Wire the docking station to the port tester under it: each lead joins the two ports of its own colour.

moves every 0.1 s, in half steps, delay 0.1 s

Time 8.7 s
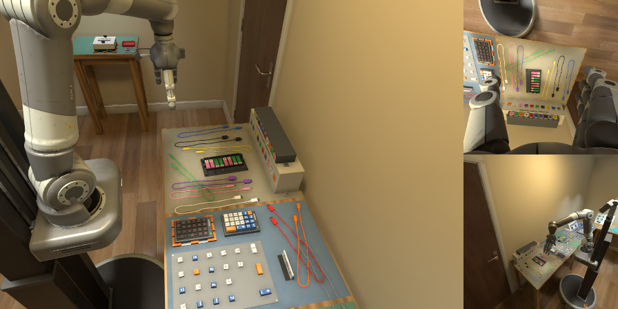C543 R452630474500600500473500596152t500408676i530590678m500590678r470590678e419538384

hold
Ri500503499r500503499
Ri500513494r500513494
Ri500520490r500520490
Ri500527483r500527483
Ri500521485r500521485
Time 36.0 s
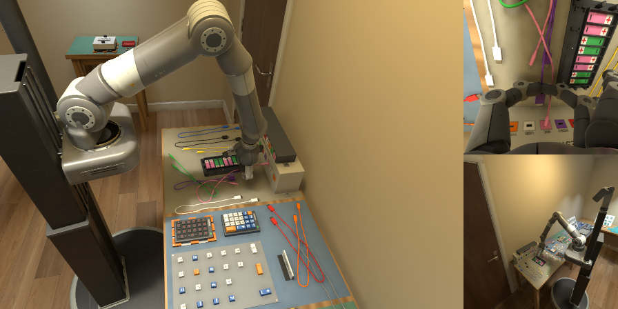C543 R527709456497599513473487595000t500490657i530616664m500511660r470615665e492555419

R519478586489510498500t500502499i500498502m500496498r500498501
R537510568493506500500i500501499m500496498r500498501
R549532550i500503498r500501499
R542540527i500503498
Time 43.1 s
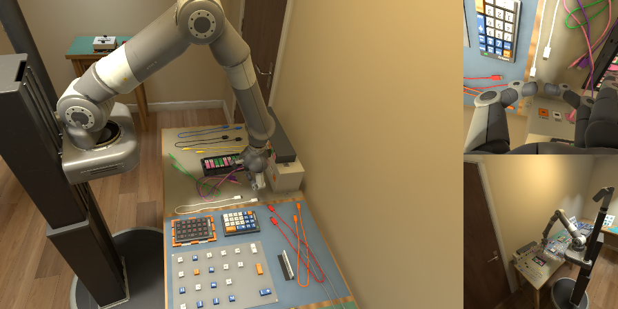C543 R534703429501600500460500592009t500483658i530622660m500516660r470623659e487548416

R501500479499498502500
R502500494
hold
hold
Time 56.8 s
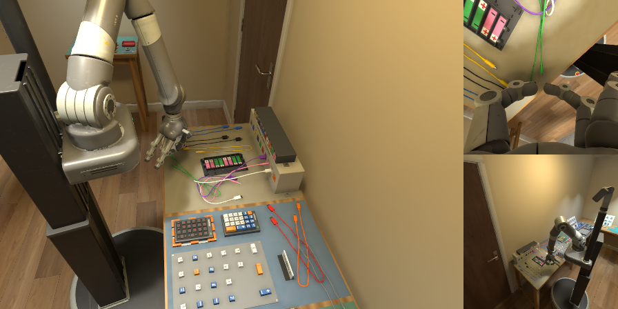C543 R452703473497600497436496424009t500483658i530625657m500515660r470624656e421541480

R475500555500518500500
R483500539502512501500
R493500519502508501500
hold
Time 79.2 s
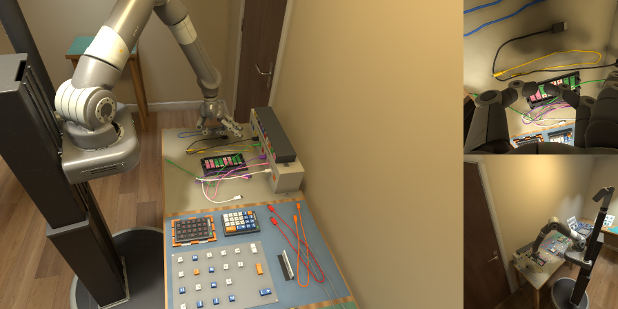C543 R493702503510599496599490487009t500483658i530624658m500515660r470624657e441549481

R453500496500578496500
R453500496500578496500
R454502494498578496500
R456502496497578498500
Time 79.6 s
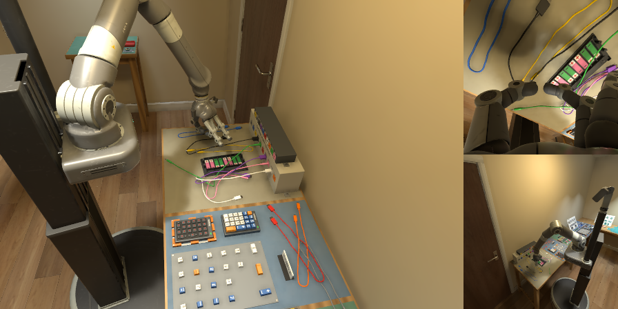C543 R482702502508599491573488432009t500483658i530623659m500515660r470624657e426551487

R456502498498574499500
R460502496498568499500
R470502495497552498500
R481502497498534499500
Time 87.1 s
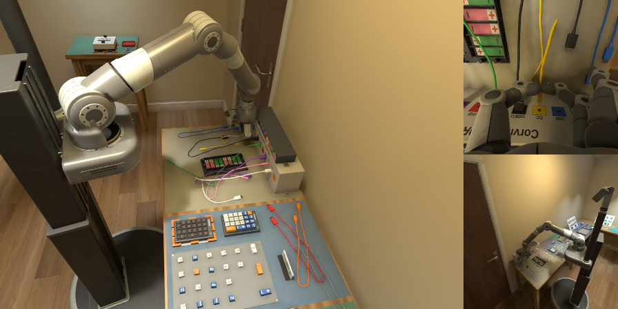C543 R530713518502600499477501597000t500489659i530595676m500508661r470596676e484574464

R504500500488500493500
R503500502489498495500
R505500503489500495500
R506500502490500494500
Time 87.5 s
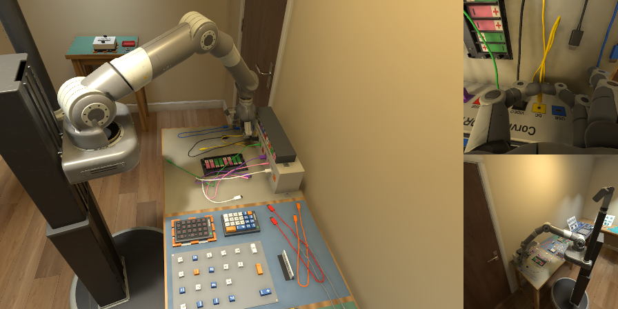C543 R531712519506599491477510597000t500489659i530596676m500508661r470596676e480576469

R506500502490498494500
R503500502489498495500
R505502503489498495500
R506504502492500495500
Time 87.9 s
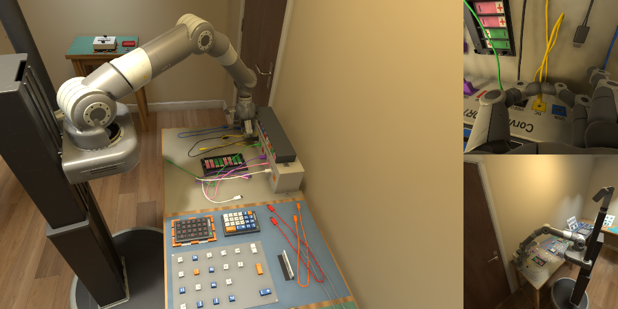C543 R533713519510598483477519596000t500489659i530596676m500508661r470596676e477579474

R506504502495500497500
R509504501
R509506501
R507506500
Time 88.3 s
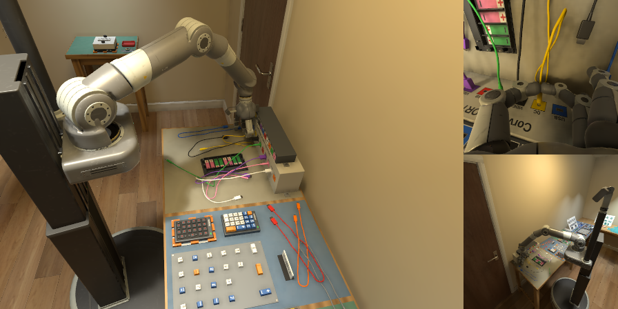C543 R534714519512597480477522595000t500489659i530596676m500508661r470596676e476582477

R506504502
hold
R502500501
hold
R503500499
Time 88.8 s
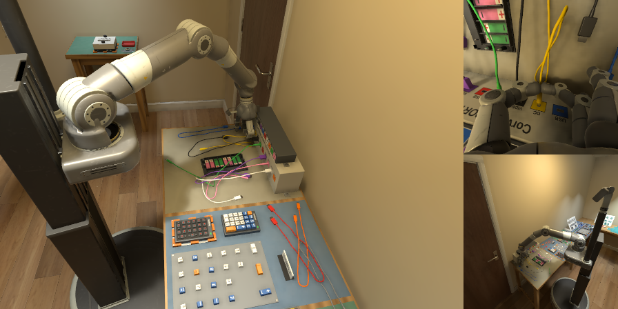C543 R535714519512597480478522595000t500489659i530596676m500508661r470596676e476584477

hold
hold
R504496500
R509492501
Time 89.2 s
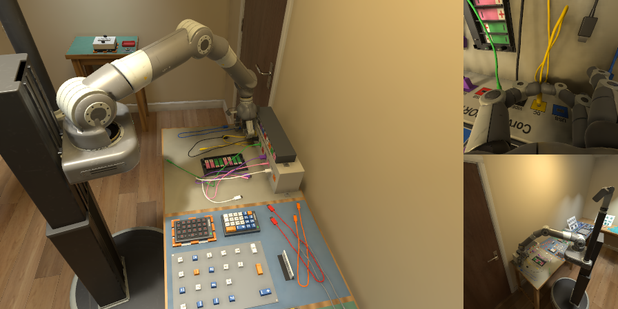C543 R535714519512597480478522595000t500489659i530596676m500508661r470596676e476584477

R511492502504498500500
R509492501507498500500
R509490501510498499500
R510490504510498499500
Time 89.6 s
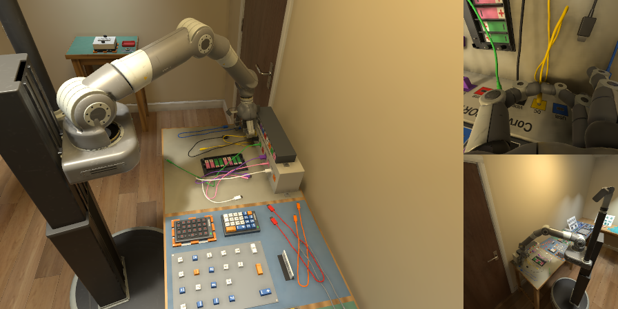C543 R535714520511598484476518595000t500489659i530596676m500508661r470596676e477582475

R510490504509496501500
R510488504509496501500
R510488504510498499500
R511488505511498498500
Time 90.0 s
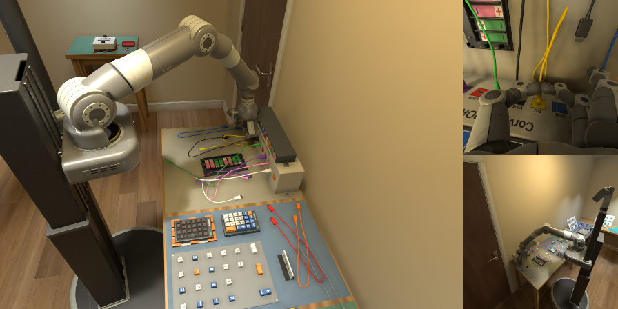C543 R535713520510599489474513596000t500489659i530596676m500508662r470596676e479580472

R510486506511496498500t500522483i500499500m500466472r500499500
R510484506510496499500
R516484508508496498500
R522486507
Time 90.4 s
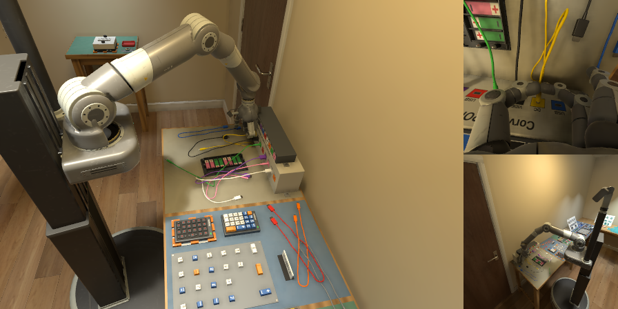C543 R535713520509600496473506596000t500488660i530594676m500507662r470595676e481577469

R528486508t500524482m500466471
R535486508
R536484506
hold
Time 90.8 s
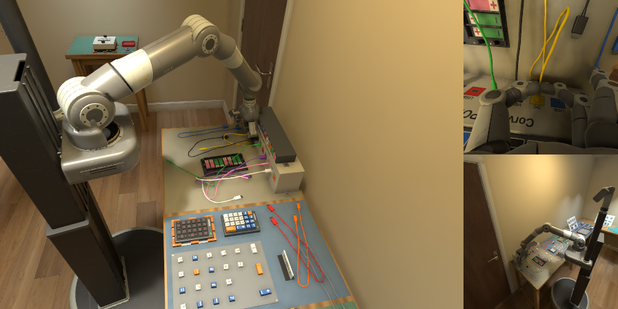C543 R536712521508600497472506596000t500488660i530594676m500507662r470595676e482578468

hold
R521490504502500497500t500522483i500503499m500469474r500503499
R513494501t500511490i500515493m500483486r500514493
R504496500501498498500t500499496i500518490m500501495r500521488
R498494499t500494498i500520487m500507498
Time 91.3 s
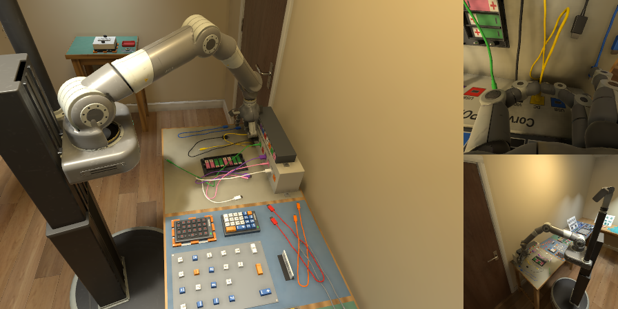C543 R536712521508600497473505596000t500488660i530604672m500508662r470603672e482578467

R494480498t500494498i500516489m500508499r500516489
R486464500500500500500t500495499i500512490m500507500r500511491e482466503
R467458496t500498500m500503501r500508493e476452501
R451460495
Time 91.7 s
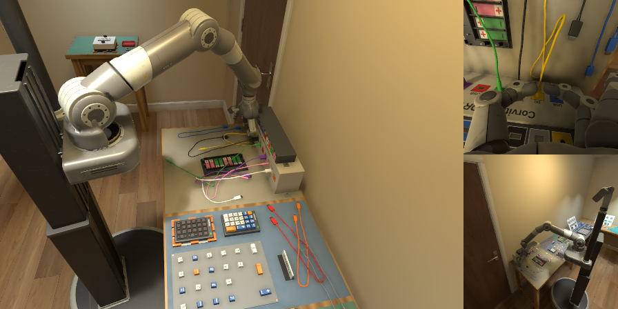C543 R534707520508600497472505596010t500482657i530622659m500515660r470622659e481573467

R445470515501498503500i500502499m500499500
R452484543502498504500t500501500m500499500
R467496571505496508500
R479504589505496510500
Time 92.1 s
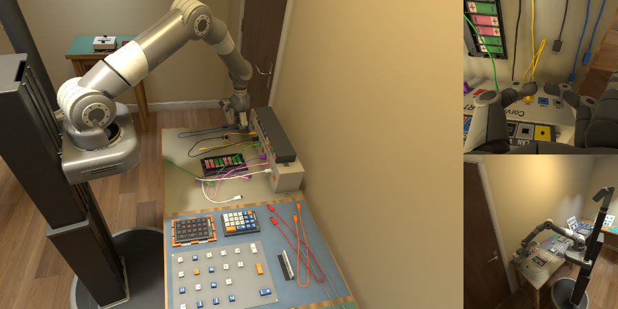C543 R523702526506600499471503596009t500482658i530626656m500515660r470625657e475565468

R488506587505496508500
R489506578506496506500
R491502558506498506500
R495500537
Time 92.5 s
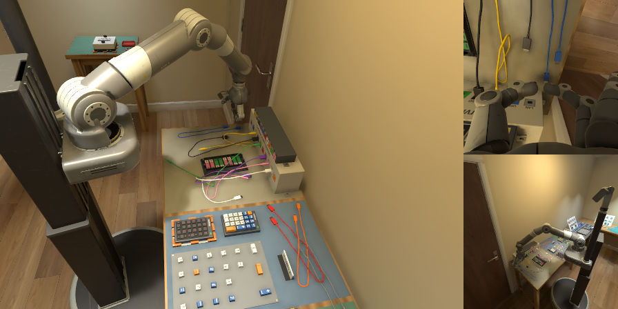C543 R520703545500600502468498595009t500483658i530625657m500515660r470625657e475576475

R500500519502498501500
hold
hold
hold
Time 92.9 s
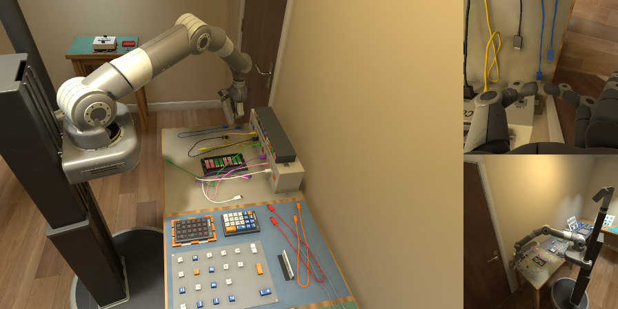C543 R519703549499600503467497594009t500483658i530625657m500515660r470625657e475580477

hold
hold
R502522501
R503546502
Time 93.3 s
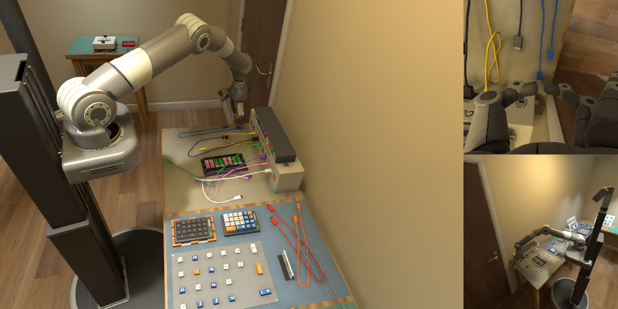C543 R519703549499600503467496594009t500483658i530625657m500515660r470625657e475580476

R502568504
R501578503
R500578500
R501566498
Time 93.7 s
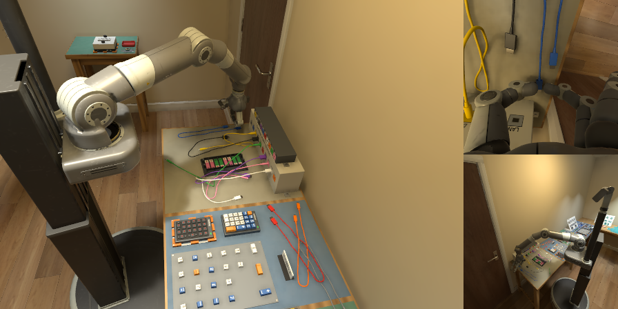C543 R519719549498600503467497594009t500483658i530625657m500515660r470625657e476591479

R500546500
R500526500
R500510500
hold
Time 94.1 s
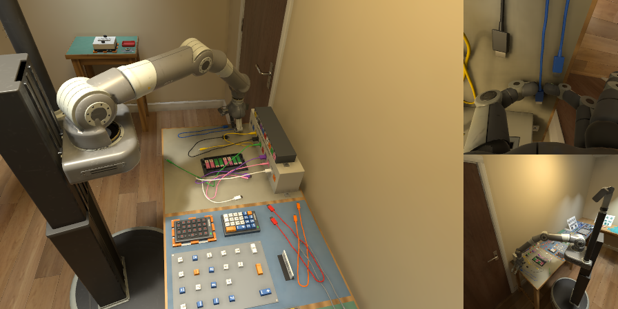C543 R520728549499600503467497594008t500483657i530625657m500515660r470625657e476600480

hold
R500502500t500504501m500495500
hold
Rm500495500
Rt500504500m500495500
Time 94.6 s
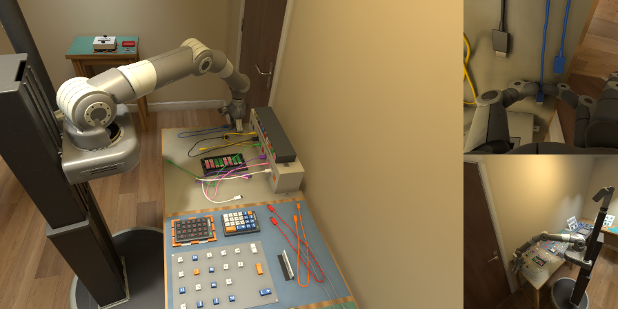C543 R520728549499600503467497594003t500485658i530625657m500512660r470625657e477600480

Rt500504500
Rt500501500m500500499
Rt500503498i500499501m500494496r500498502
Ri500497502r500496504
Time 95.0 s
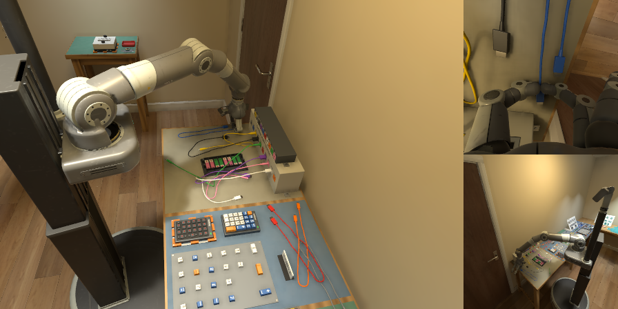C543 R520727549499600503467497594000t500487658i530625657m500510661r470625657e477600480

R497496501i500497503r500495504
R497486501i500498502r500495504
R500468500i500496503
R503446499i500498501
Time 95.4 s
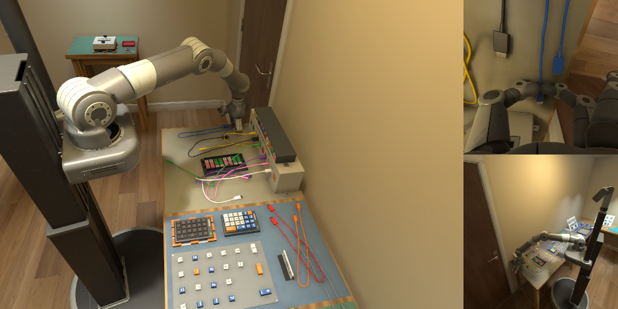C543 R519726549499600503467497594000t500487658i530622660m500509660r470619661e476597480

R499428497500502500500
R490416494i500499501r500499501
R473410490500506500500
R451410483500510500500
